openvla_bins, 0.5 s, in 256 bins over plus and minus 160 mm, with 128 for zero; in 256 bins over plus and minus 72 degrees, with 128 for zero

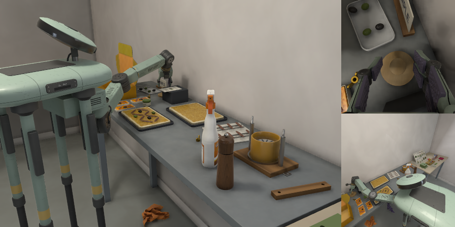R -43 -200 2194, -9 60 79, 98 -9 18, 59. Base. Camera 621, -3 -94 -33

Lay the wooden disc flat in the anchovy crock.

128 155 138 128 128 128 41 128 128 128
